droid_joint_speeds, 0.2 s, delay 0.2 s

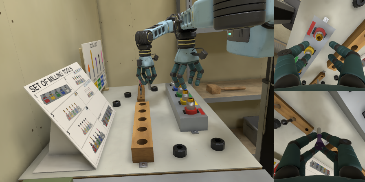R joints 90 38 -100 96 88 -79 -78, 493 -145 123, 1 0 -100, -72 70 -1, 6, tips 19 -11 130, 19 11 130, -19 6 128, -19 -6 128. L joints 91 43 -94 130 89 -87 -62, 335 100 170, 0 -1 -100, 86 51 -1, 46, tips 19 30 131, 19 -31 131, -19 -31 131, -19 31 131. Torso joints 716. Base. Camera 474 827 376, 7 -95 -29, -100 -5 -9

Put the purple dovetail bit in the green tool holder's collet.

[0.12, -0.07, 0.17, 0.74, 0.11, -0.17, 0.80, 1.00, 0.000, 0.000, 0.000, 0.000, 0.000, 0.000, 0.000, 0.000, 0.000, 0.000, 0.000, 0.000, 0.00, 0.00, 0.00, 0.00, -0.01, 0.00, 0.00, 0.59, 0.000, 0.000, 0.000, 0.000, 0.000, 0.000, 0.000, 0.000, 0.000, 0.000, 0.000, 0.000, 0.002, 0.000, 0.000, 0.00]
